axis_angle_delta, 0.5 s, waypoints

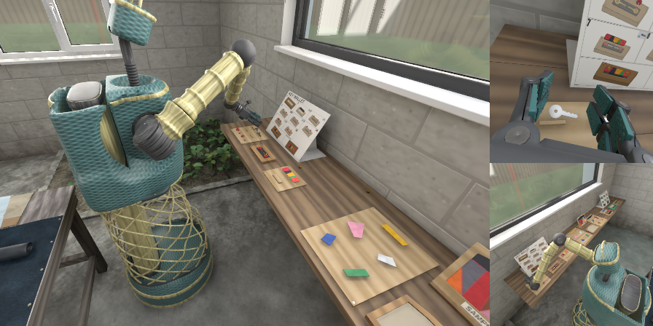R 749 194 74, 76 -26 -59, -33 -94 -1, 64. Base. Camera 32 -1070 733, 36 74 -57, 90 -44 1

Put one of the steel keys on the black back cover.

position: 0.0 -0.1 -3.8; rotation: 0.55 0.48 0.68 0.1
